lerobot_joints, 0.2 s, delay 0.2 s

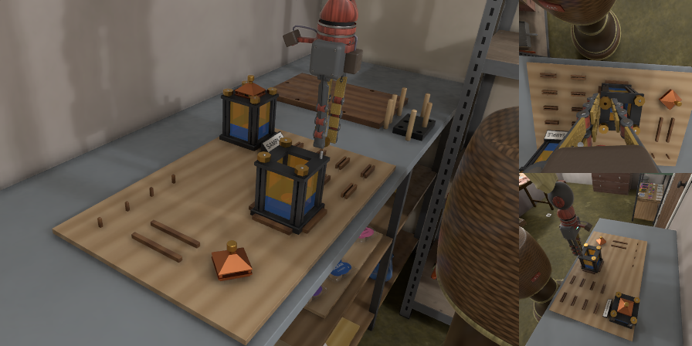R joints -28 1 39 111 0 29 -167, 403 198 183, 0 0 -100, -26 97 0, 23. Torso joints 321. Camera -21 871 546, 56 -66 -50, -74 -67 5
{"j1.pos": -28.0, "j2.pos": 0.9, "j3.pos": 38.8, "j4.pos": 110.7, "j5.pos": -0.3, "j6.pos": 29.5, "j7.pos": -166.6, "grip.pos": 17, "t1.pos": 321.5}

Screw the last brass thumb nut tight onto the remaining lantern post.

{"j1.pos": -27.8, "j2.pos": 1.9, "j3.pos": 39.5, "j4.pos": 110.3, "j5.pos": 0.1, "j6.pos": 28.3, "j7.pos": -161.3, "grip.pos": 11, "t1.pos": 321.4}
